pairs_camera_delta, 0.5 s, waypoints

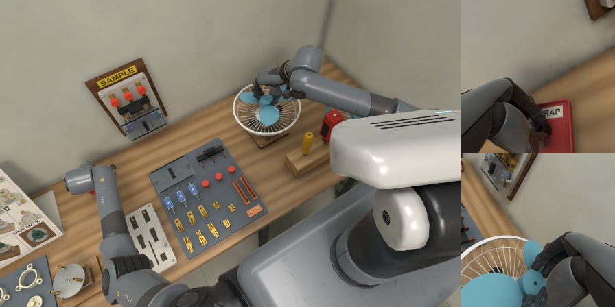R 119 -184 948, 6 48 87, -80 -50 33, 36, tips 17 20 124, 26 73 125, 6 73 125, -13 42 57. L -474 98 1041, 8 49 87, 66 63 -41, 5, tips 16 -33 123, 24 -57 125, 6 -52 123, -14 -43 56. Base. Camera 928, -9 -49 -87

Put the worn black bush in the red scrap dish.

R: position x=+2 y=+15 z=+28 grip=-15 thumb thumb_x=+1 thumb_y=+13 thumb_z=-2 index index_x=-1 index_y=-7 index_z=-1 middle middle_x=+0 middle_y=-5 middle_z=-1 ring ring_x=+0 ring_y=-1 ring_z=+0 | L: position x=+0 y=+1 z=+1 rotation rx=-0.1 ry=+0.2 rz=+0.0 grip=-5 thumb thumb_x=+2 thumb_y=-12 thumb_z=-3 index index_x=-1 index_y=+11 index_z=-4 middle middle_x=+0 middle_y=+2 middle_z=-1 ring ring_x=+0 ring_y=+0 ring_z=+0 | base forward=+0 left=+0 turn_left=+0.0
